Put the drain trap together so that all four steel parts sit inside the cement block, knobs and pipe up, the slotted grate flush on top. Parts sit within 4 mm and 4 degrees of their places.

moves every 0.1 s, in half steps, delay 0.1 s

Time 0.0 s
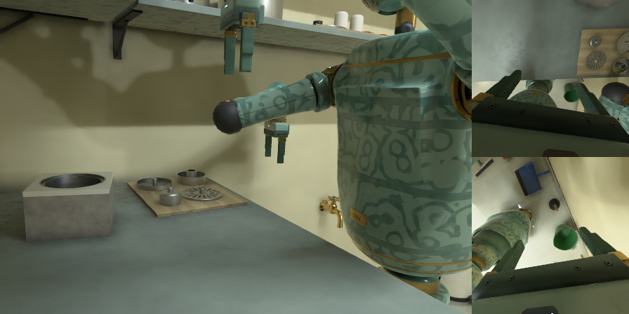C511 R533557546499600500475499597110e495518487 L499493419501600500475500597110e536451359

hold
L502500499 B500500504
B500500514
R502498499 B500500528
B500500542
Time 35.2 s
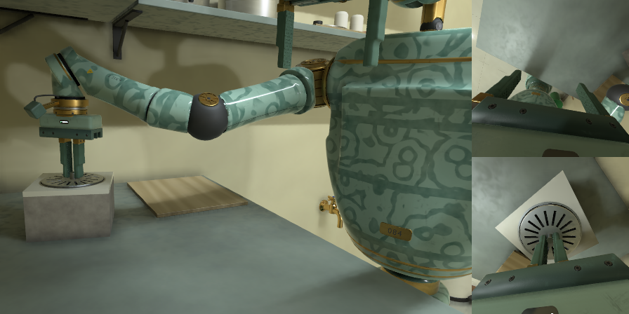C511 R416550425500600500401500511013e485514419 L527493364501600501426500567110e591451334

hold
R501498502501500502500
hold
hold
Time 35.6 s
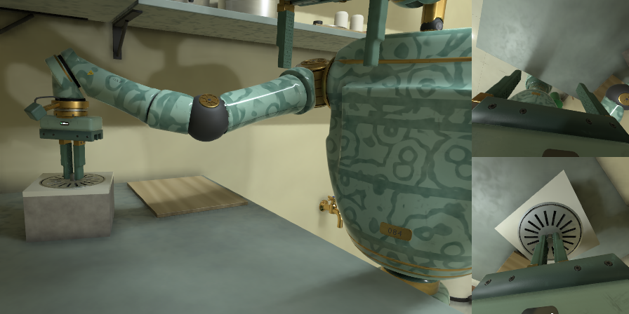C511 R416550425500600500401500511013e485514419 L527493364501600501426500567110e591451334

R500500500500500500525
hold
hold
hold
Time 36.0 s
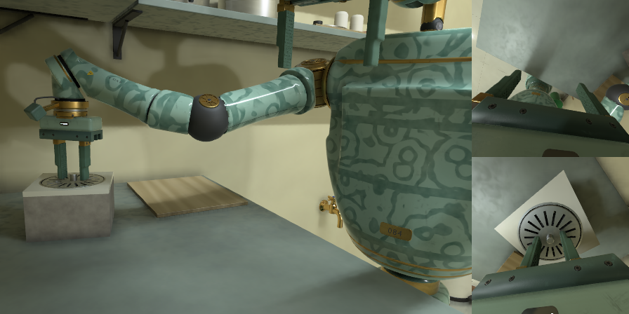C511 R416550425500600500401500511038e485514419 L527493364501600501426500567110e591451334

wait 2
R501478502500500500540
R505454502500500500540
R521436507500500500534
R542434512e526448453
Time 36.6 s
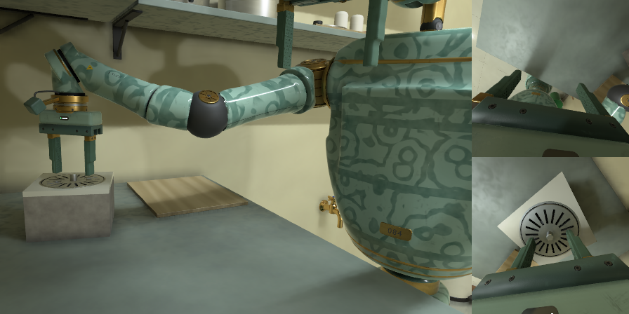C511 R417544425500600500401500511078e485509417 L527493364501600501426500567110e591451334

R568454519e546454436
R589480525e558472433
R590498527
R579500523503500496500
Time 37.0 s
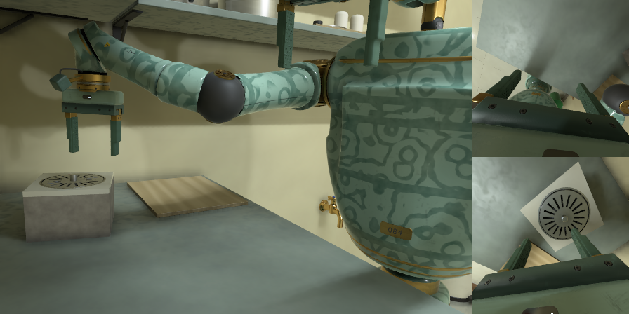C511 R431536429498600499401499511080e496503404 L527493364501600501426500567110e591451334

R562500520
R546500515
R525500510
hold
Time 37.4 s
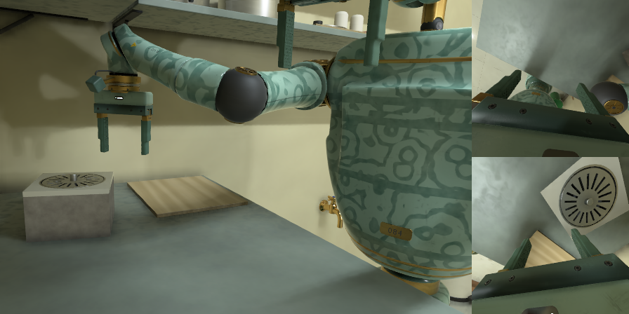C511 R441536433499600500401499511080e501502400 L527493364501600501426500567110e591451334

R503500501
hold
hold
hold
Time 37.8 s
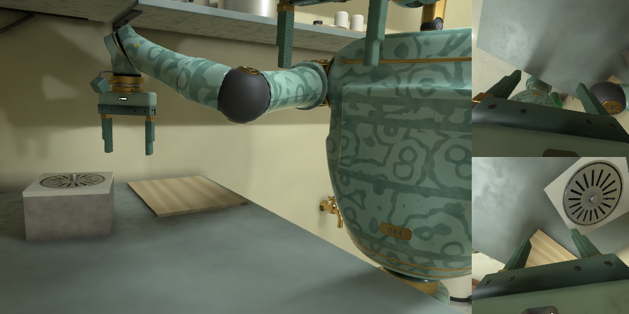C511 R443536433500600500401500511080e502502399 L527493364501600501426500567110e591451334

hold
hold
hold
hold
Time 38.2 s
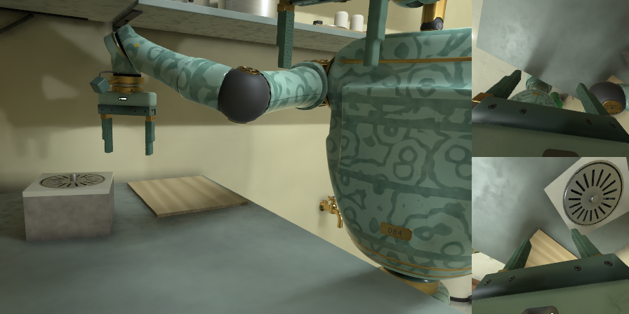C511 R443536433500600500401500511080e502502399 L527493364501600501426500567110e591451334

hold
hold
hold
hold
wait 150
done
